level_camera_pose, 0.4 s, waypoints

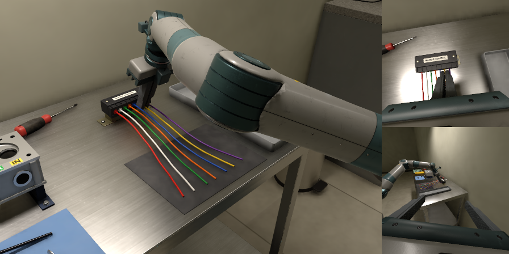R 600 233 1155, -91 32 -26, -24 12 96, 128. L -118 493 867, -28 91 30, 73 0 68, 4. Base. Camera 542, 1 55 84, 100 -3 0
R650558539409532474476512596128 L471623467472591530573500568004 B500500500

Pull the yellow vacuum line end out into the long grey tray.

L470624468471591531573500568000
